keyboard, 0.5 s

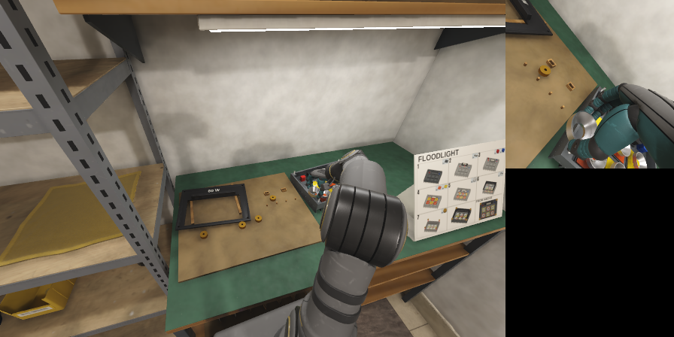R 226 505 512, 0 100 -1, -38 1 93, 40, tips 13 14 104, 18 65 105, 4 66 105. Base. Camera 619, 0 62 79, 100 0 0

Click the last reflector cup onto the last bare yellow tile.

> d32 f22 w85 e21 x15
